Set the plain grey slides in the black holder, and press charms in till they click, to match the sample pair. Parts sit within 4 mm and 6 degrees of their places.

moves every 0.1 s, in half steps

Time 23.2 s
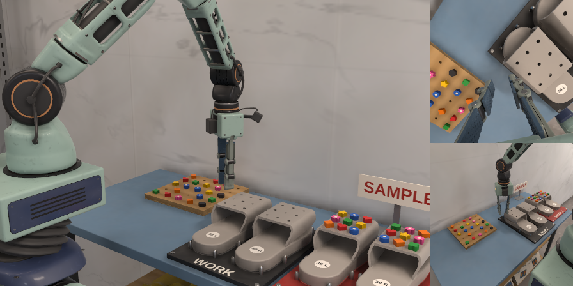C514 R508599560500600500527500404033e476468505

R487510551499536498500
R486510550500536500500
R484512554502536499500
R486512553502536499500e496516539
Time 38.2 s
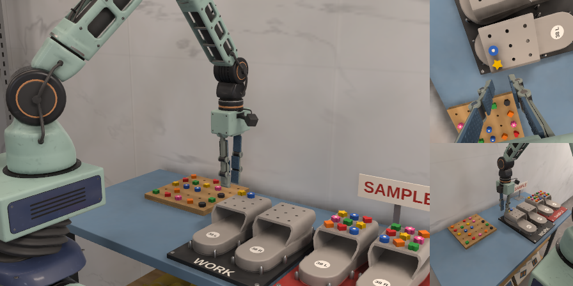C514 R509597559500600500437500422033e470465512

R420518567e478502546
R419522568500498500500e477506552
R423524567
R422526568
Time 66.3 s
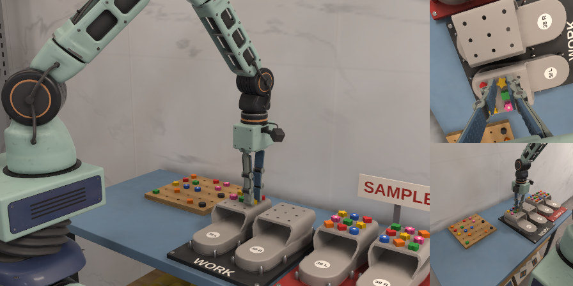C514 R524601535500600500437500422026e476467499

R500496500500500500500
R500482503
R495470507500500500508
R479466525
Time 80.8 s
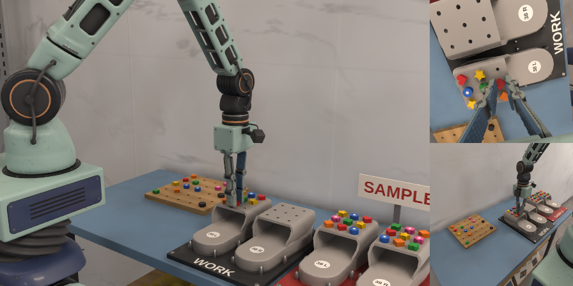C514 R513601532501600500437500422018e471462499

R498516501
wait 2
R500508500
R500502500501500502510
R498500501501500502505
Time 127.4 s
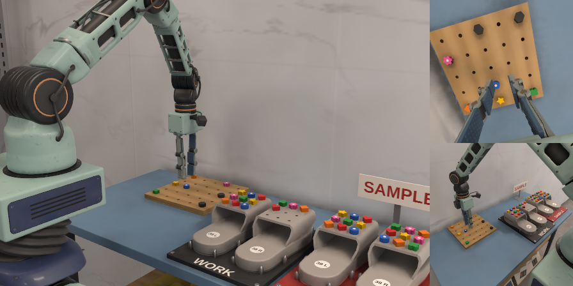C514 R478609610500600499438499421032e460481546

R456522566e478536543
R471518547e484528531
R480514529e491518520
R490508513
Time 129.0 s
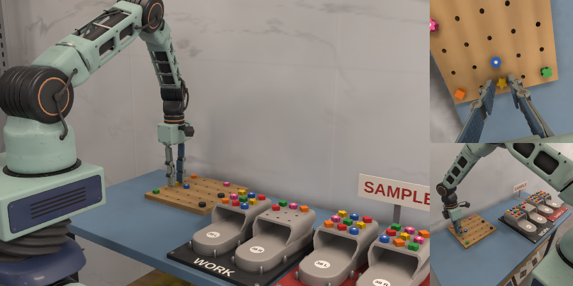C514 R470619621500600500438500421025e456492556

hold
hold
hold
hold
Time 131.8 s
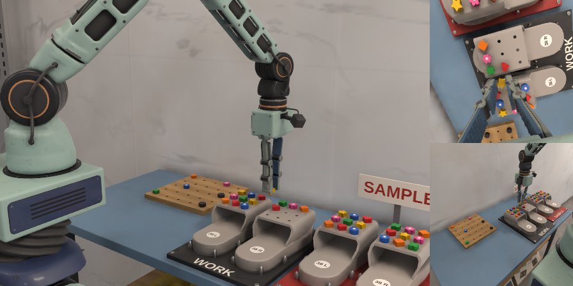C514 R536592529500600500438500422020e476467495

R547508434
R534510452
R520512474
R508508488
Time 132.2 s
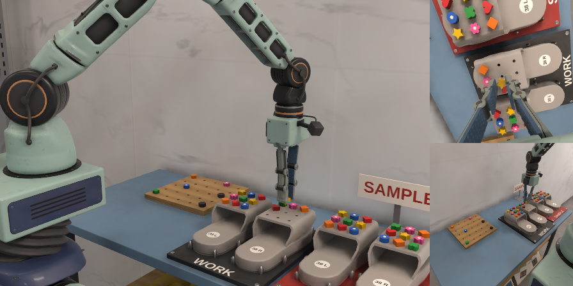C514 R543595520500600500438500422020e480470491

hold
R500500500
hold
hold
hold
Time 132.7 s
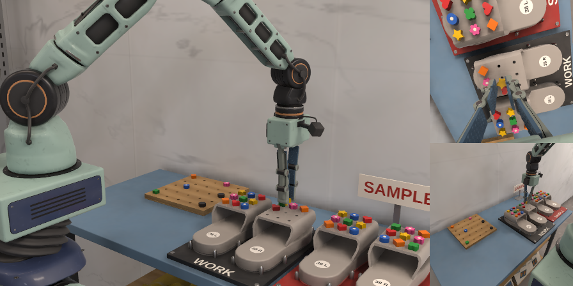C514 R543595520501600500438500422020e480470491

R500512500
R499524498
R499526498
R500520500
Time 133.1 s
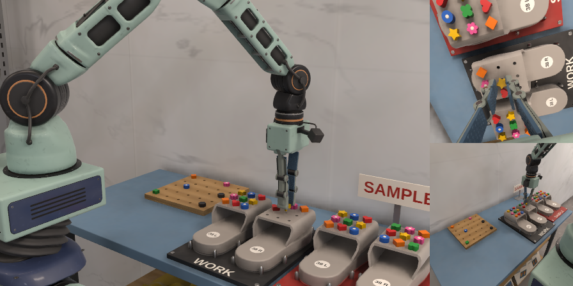C514 R543598520500600500438500422020e482472491

R500518500e512512496
R500520500
R500518500
R500518500
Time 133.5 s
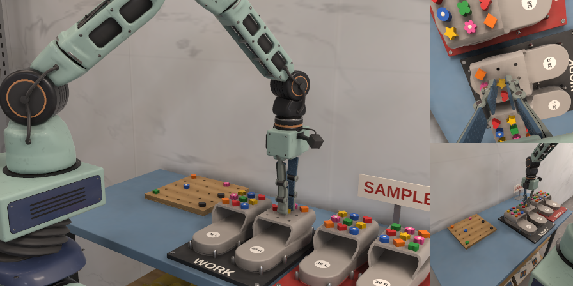C514 R543601520501600500438501422020e483473491

hold
hold
R500510500
R500504500500500503510
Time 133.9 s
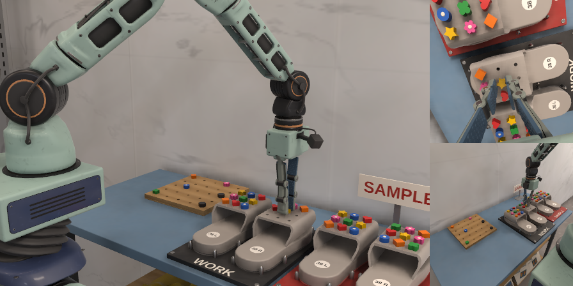C514 R543601520501600500438500422020e483474491

R500502500501500502503
R498498501
R498482504
R498468510500500500510
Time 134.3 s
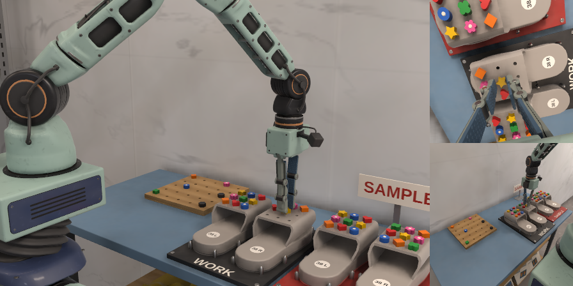C514 R542599520500600501438500422023e483473490

R490464536
R479470566
R470482591
R467494599
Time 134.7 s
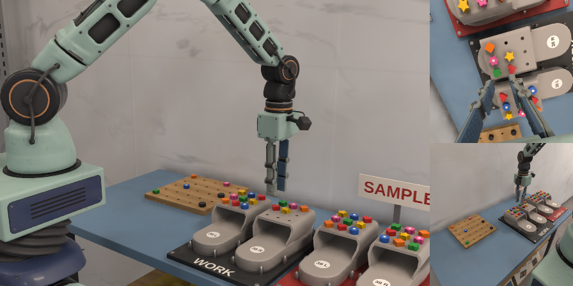C514 R537594536500600501438500422033e479470497

R466504604e497508554
R466508604e500514554
R466512607500500500500e498518558
R467514606e498522561
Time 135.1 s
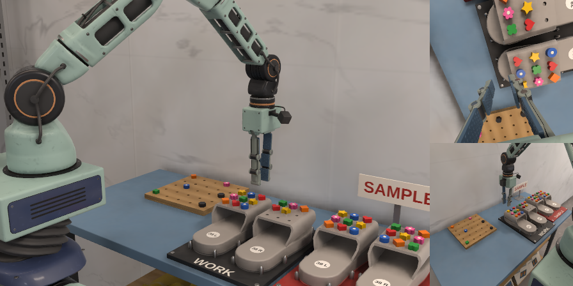C514 R530596558500600500438500422033e478472509

R466518604e498526561
R468518603e496528562
R466520602e495532563
R466522604e495538563
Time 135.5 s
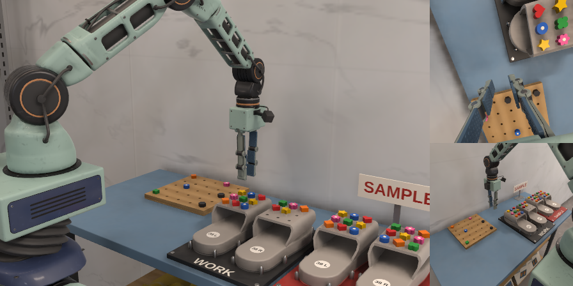C514 R523600581499600500438499422033e478479523

R466526604e492544563
R466526604502498499500e489548566
R466530602e487554567
R469530599e487558564
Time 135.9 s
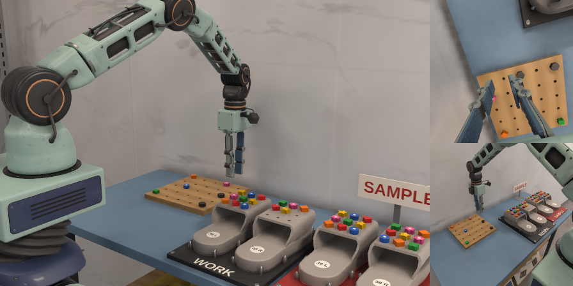C514 R516605600499600500438499421033e475490538

R473532588e487558557
R477532573e486554547
R483528549502500499500e490542532
R491522528
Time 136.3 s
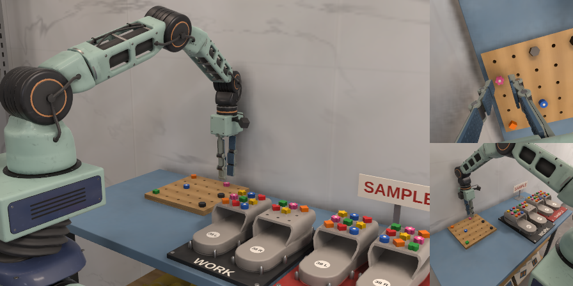C514 R511612617500600500438499421033e473502548

R497512513
hold
hold
hold
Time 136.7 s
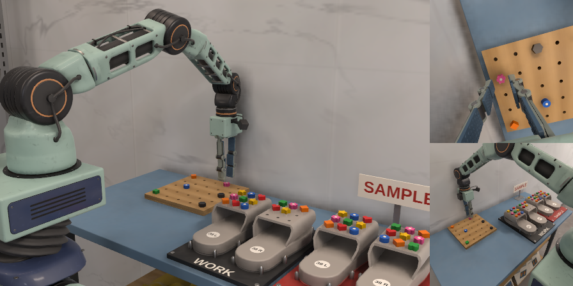C514 R511613618500600500438500421033e472504549

R502514499
R503528497
R502530499
R500520500
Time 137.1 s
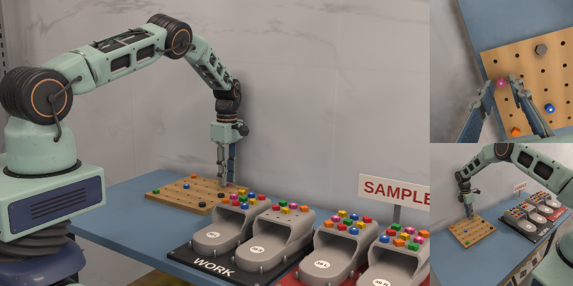C514 R511618618500600500438500421033e473506550

R500508500
hold
hold
R500500500500500500477
hold
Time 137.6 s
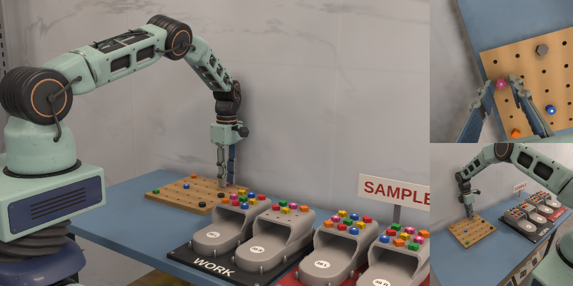C514 R511619617500600500438500421032e473507550

hold
hold
hold
hold
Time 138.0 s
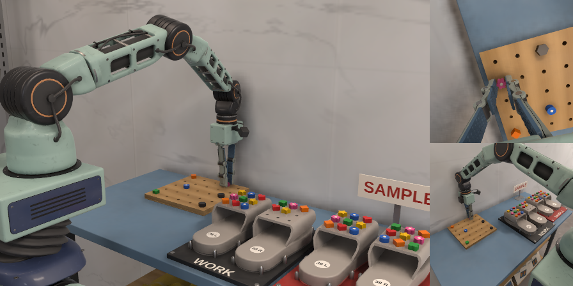C514 R511619617500600500438500421020e473507550

R500492500
R500478500
R504462489
R512450470
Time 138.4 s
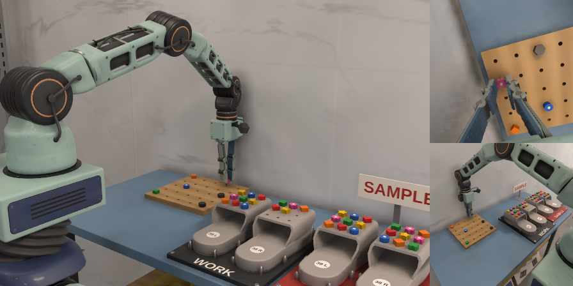C514 R511614617500600500438500421020e473503549

R520448445
R528452423
R533460407
R535466400e520444432
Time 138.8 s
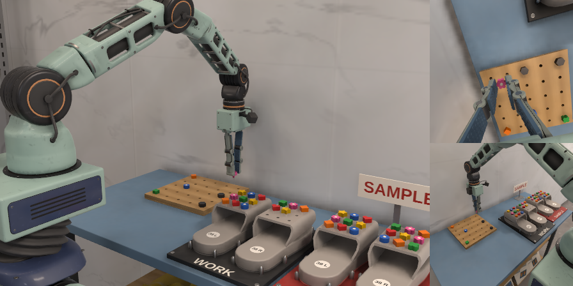C514 R516605604500600501438501421020e475489538

R536472401e518454434
R536476401e514460437
R535478400e509464438
R535480400e508468440
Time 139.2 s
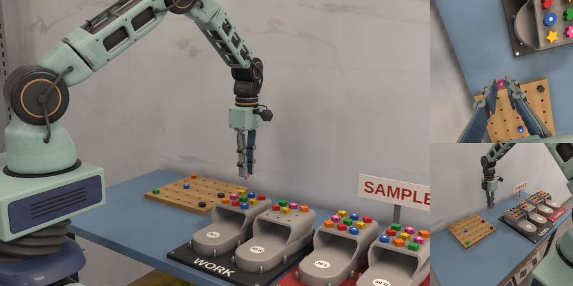C514 R525599580500600501438501421020e478479523

R538482397e508472440
R536482399e506476441
R536484399498502501500
R536486399
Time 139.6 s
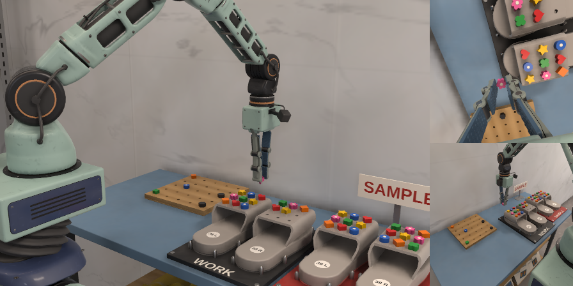C514 R533595558500600501438501422020e479474510

R536490399
R536490399
R537492396
R536494399e508498442
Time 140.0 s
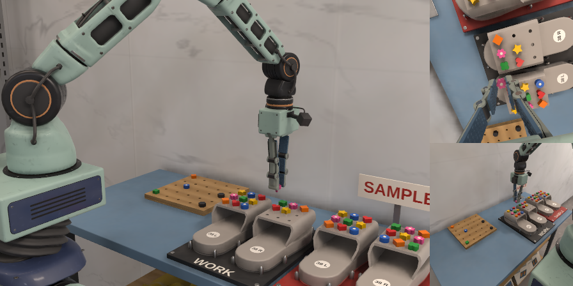C514 R541593536500600500438500422020e480471499

R534498408
R530504416
R524508437
R516514459
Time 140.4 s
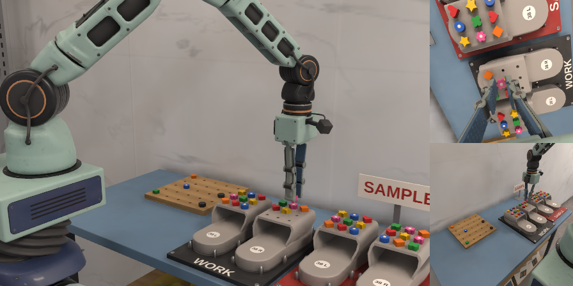C514 R547593518500600500438500422020e482472489

R508512478
hold
R500500500
hold
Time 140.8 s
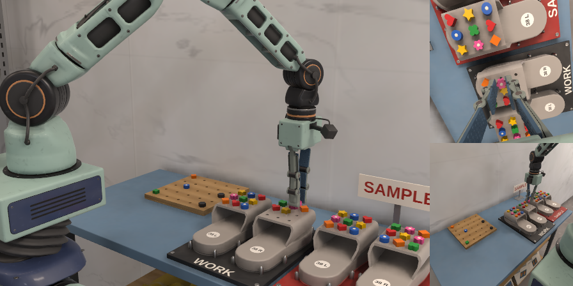C514 R548595515500600500438500422020e483473488

hold
R500512500
R500524500
R501526502
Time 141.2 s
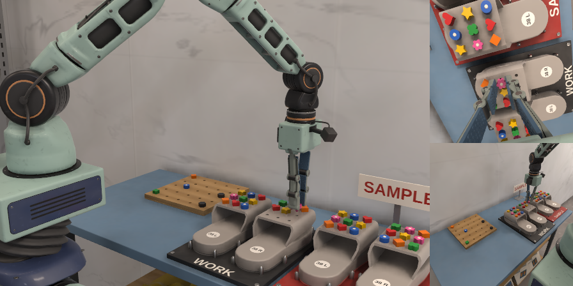C514 R548597515500600500438500422020e484474488

R498520501
R500518500
R500518500
R500518500
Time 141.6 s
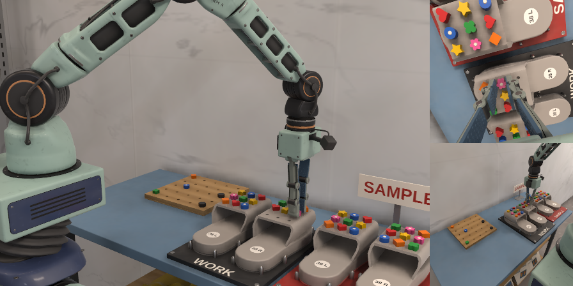C514 R548601515500600500438500422020e485476489

R500518500
R500520500
hold
hold
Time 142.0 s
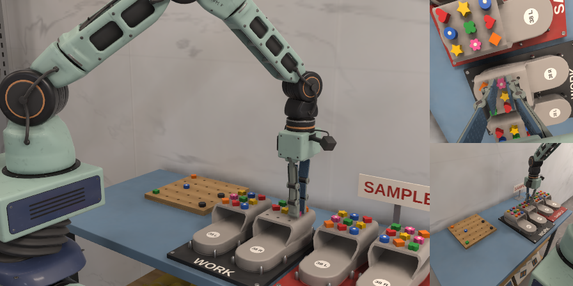C514 R548601515500600500438500422020e485476489

R500510500
R500504500501500502510
R500502500501500502504
R500498500500500500500
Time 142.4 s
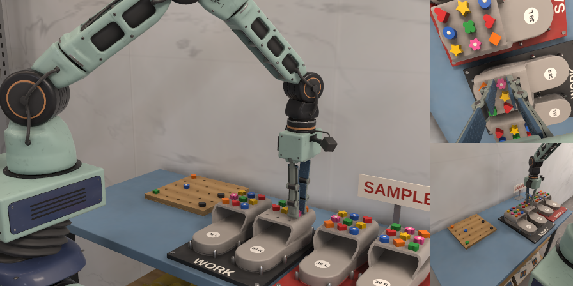C514 R548602515500600500438500422024e485477489

R498482501
R493470508500500500509
R480466529
R464472554e477472519
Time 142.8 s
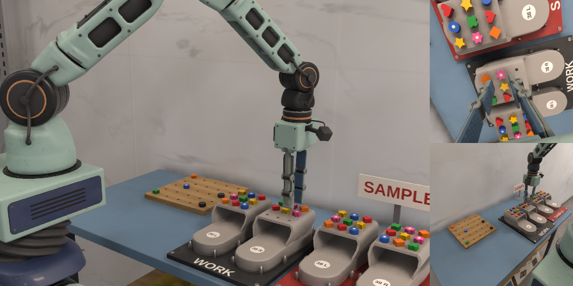C514 R545596519500600500438500422033e483473490

R449480574e477474529
R441490583e477478539
R439500587e477484544
R441504586500500500500e481490546
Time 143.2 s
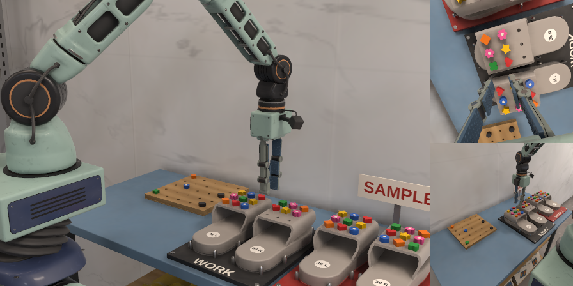C514 R533594537500600500438500422033e478468498

R441506586e482494545
R440508585e485496545
R440512585e485500548
R441512586e486504550
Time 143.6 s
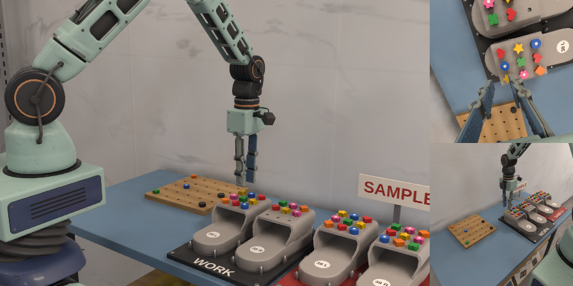C514 R520596556500600500438500422033e474467508

R443514585e486508550
R441516586e486510553
R441518586e486512555
R443516585e484514554
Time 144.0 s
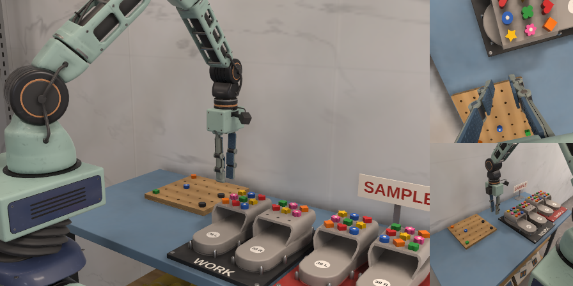C514 R507599574500600500438500422033e471469520

R441518583502498499500e484518554
R440520585e483522555
R441522586e482526558
R443524585500500500500e481530559
